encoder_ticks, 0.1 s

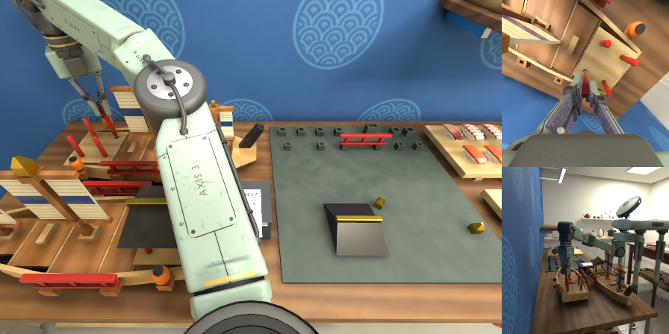R joints -13 110 -88 42 -78 107 27, 762 379 162, 0 -1 -100, -50 87 -1, 9. Torso joints 619. Base. Head 0 46. Camera 237 0 490, 70 0 -72, 0 -100 0
1900,3299,1047,2528,1159,3260,2359,9,619,0,0,2048,2049,2570

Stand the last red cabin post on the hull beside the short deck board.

1903,3298,1048,2533,1159,3259,2361,0,619,0,0,2048,2050,2570
